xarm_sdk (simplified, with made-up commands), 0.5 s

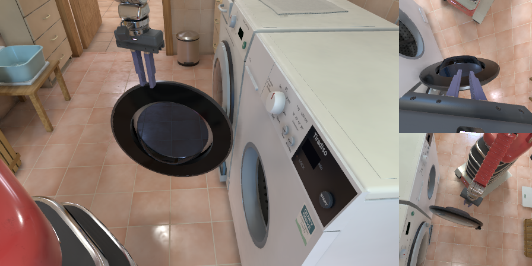R 602 250 719, 8 3 -100, -35 93 0, 23. Camera 167 -338 1123, 58 49 -65, 65 -76 1
arm.set_servo_cartesian([602.3, 250.0, 719.5, -179.9, 4.7, -159.2])
arm.set_gripper_position(153)

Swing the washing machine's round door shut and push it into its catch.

arm.set_servo_cartesian([661.6, 347.2, 714.7, -180.3, 8.1, -153.8])
arm.set_gripper_position(6)
